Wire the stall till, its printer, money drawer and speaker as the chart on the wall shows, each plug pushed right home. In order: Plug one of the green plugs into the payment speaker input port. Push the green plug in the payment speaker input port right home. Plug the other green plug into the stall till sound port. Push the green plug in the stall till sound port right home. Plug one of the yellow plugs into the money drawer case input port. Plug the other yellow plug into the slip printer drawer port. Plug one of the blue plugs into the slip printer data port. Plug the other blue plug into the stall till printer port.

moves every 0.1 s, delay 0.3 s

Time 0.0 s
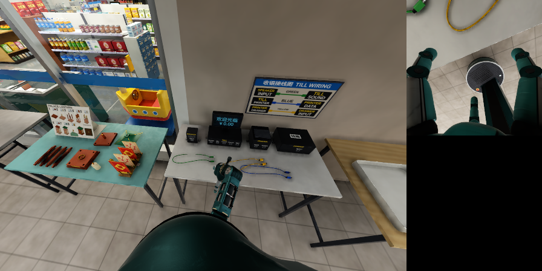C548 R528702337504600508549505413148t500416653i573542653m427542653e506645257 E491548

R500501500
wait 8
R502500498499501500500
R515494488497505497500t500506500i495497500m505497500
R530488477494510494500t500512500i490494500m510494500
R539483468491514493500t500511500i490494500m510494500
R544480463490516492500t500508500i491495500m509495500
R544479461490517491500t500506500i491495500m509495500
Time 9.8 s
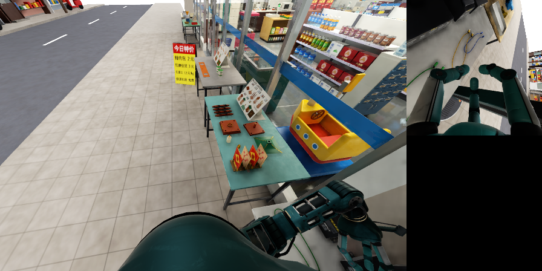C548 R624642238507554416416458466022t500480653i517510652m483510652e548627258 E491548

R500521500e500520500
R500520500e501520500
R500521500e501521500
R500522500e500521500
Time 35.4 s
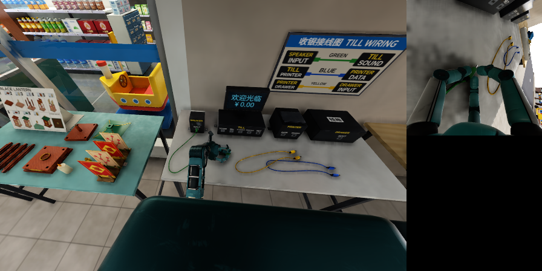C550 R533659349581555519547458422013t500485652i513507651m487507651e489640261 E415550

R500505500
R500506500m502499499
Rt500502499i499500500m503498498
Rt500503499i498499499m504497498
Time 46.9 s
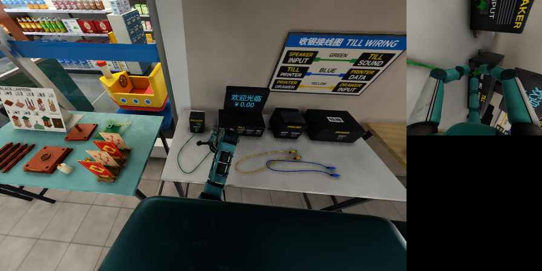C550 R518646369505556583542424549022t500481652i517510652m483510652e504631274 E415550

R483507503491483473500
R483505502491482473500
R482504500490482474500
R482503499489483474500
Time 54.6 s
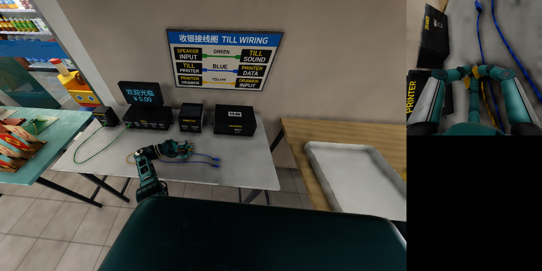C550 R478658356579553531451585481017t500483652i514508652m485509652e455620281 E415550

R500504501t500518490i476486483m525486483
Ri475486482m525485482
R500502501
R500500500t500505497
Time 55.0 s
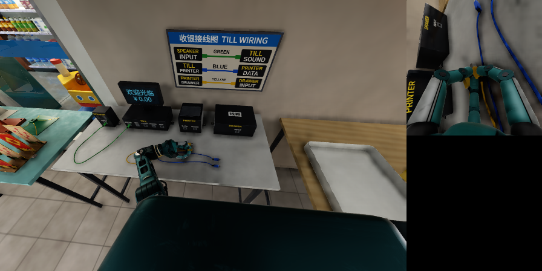C550 R478659356579553531451585481009t500490649i512507651m487507651e455620281 E415550

R500496500
R500489500500501500500
R500485500
R500487500500500500500
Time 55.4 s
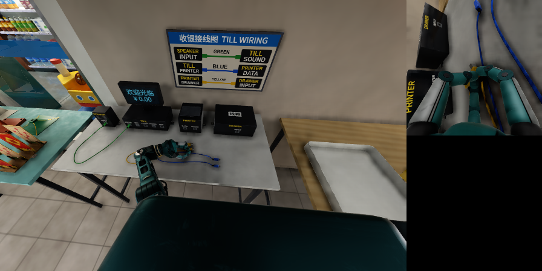C550 R478659356579553531451585481001t500500644i512507651m488507651e455620281 E415550

R500491500i475486483
R500495500
Rm525485482
hold
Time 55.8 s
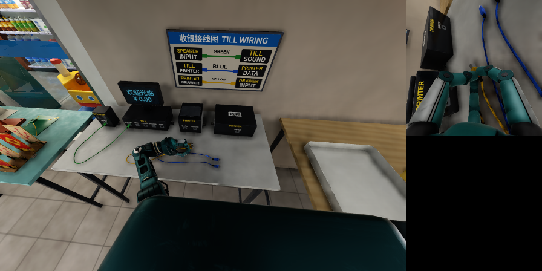C550 R478653356579553531450585481001t500500644i512507651m488507651e456622279 E415550

hold
R515494505495494493500
R530488510489488485500
R541489512485485481500
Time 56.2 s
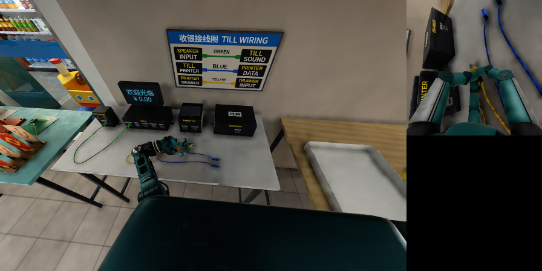C550 R478651356579553531451585481001t500500644i511507651m488507651e457623279 E415550

R544492513484484479500
R546494513483483477500i475486482
R545495512483482477500
R545495510483482476500
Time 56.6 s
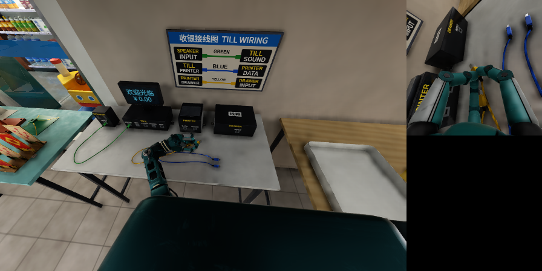C550 R492647360583542537474587459001t500500644i511507651m488507651e464630273 E415550

R544495509484482476500
R544498507483482477500
R542501505483483478500
R535503503485485481500
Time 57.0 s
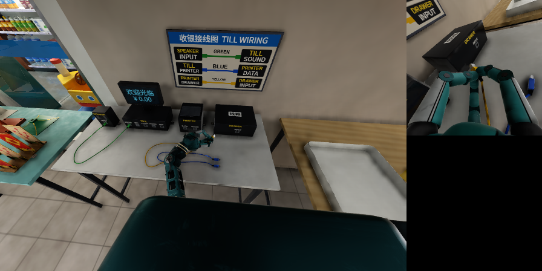C550 R511643366584524549517575436001t500500644i511507651m488507651e478639263 E415550

R528504502487487485500
R524505500488489488500
R522506499488490489500
R519507499489491489500t500505497
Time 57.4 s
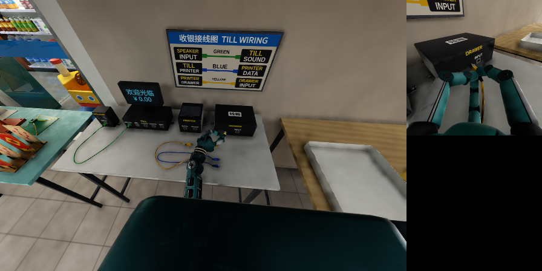C550 R527643368576513564551548429001t500500644i511507651m488507651e488643254 E415550

R517507499490492490500
R519509498489492488500
R522511498486492487500
R522513500486493487500
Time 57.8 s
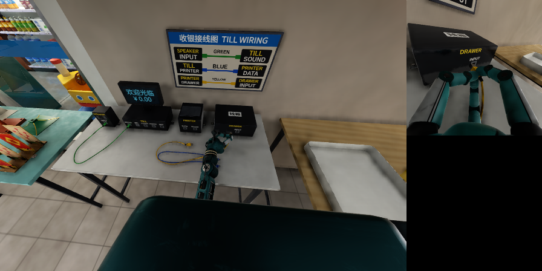C550 R536645368568513572568525431001t500500644i511507651m488507651e492643251 E415550

R519514502488495489500
R513512506492497493500
R507509509496498497500
hold
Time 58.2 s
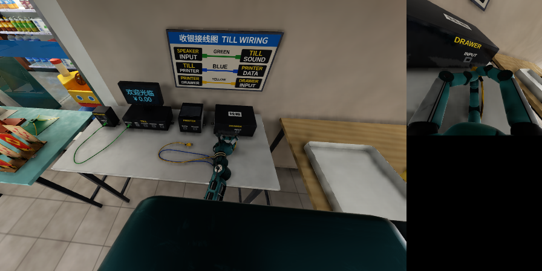C550 R545650368563515576577498437001t500500644i511507651m488507651e496643251 E415550

R500502502
R500501500
hold
hold
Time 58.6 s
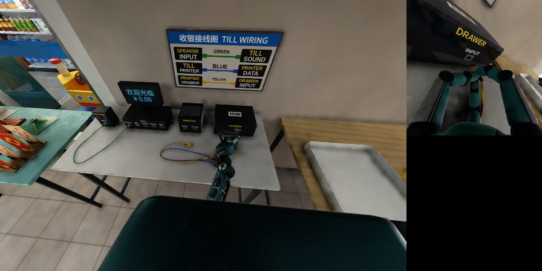C550 R548653370562516577579491439001t500500644i511507651m488507651e499641255 E415550

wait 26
R500500509500500499500
R500498517500499498500
R501499515
R502503507
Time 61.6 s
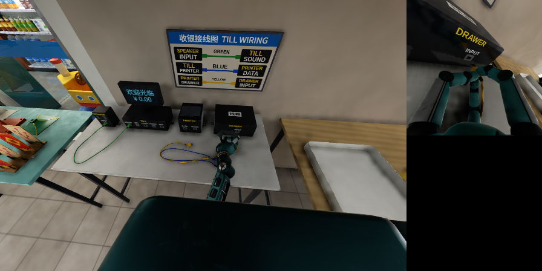C550 R548652370562516577579491439001t500500644i511507651m488507651e499641255 E415550

R503504502
R503502501
R502501503
R500501505
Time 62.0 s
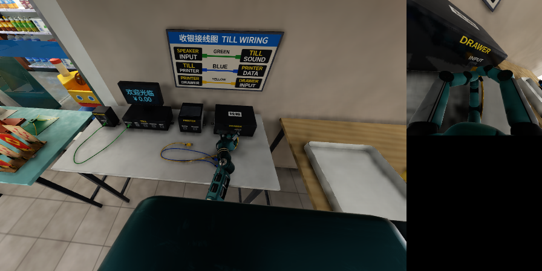C550 R548652376561515577579490439001t500500644i511507651m488507651e501639259 E415550

R500503504499500500500
R500504503498500500500
R500505503497500500500
R500506504497500501500
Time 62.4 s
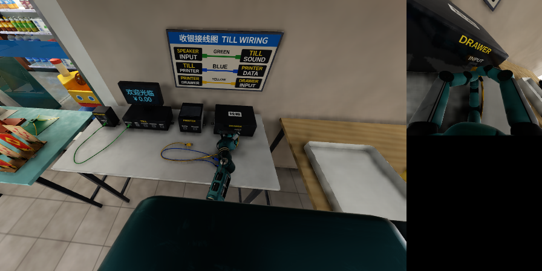C550 R549653377561515577579490439001t500500644i511507651m488507651e501638261 E415550

R500506503
hold
hold
R500506502498500500500t500505497
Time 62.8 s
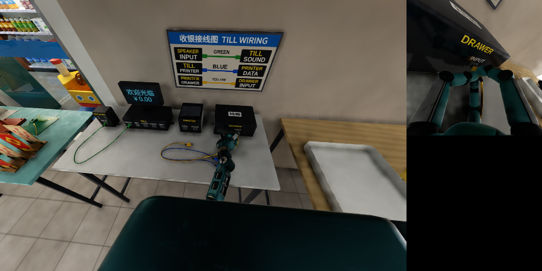C550 R549653378562517577579488439001t500500644i512507651m488507651e502638263 E415550

R501507503496500501500i474485482
R501507505
R501507507498499501500
R501507509
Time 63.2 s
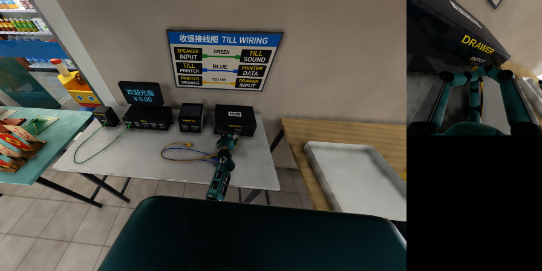C550 R549653378562517576578488439002t500500644i512507651m488507651e502638263 E415550

R501507510
R501507510
R501507510
R501507510
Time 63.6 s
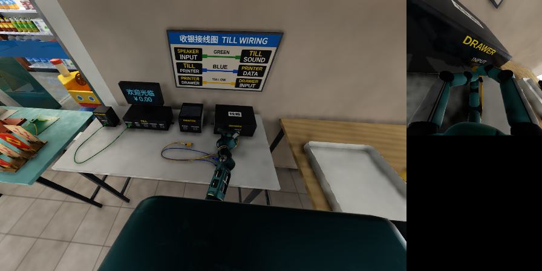C550 R549654380562519576579487439002t500500644i512507651m488507651e502637265 E415550

R501506510
hold
hold
R501504505
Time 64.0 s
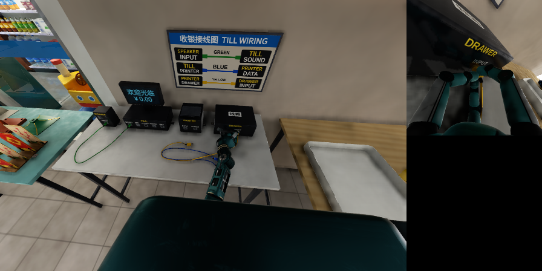C550 R549654382562519576578487439002t500501644i512507651m488507651e503636267 E415550

R500501501t500504498i474485482
R500500500t500499501i481489488m519489488
R500500499t500488506i494496497m506497497
R500499499t500481508i504502501m496502501
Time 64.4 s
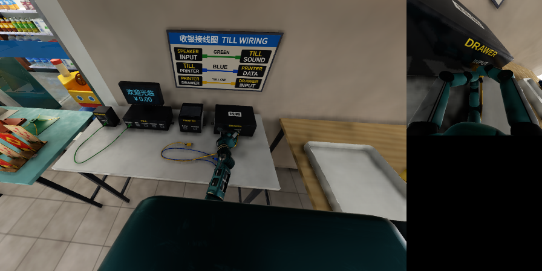C550 R549654381562519576579487440002t500501644i512507651m488507651e502636266 E415550

R499499499t500482507i505503502m495503501
R495498494t500490503i505503501m495503500
R490497487
R487497482i501501500
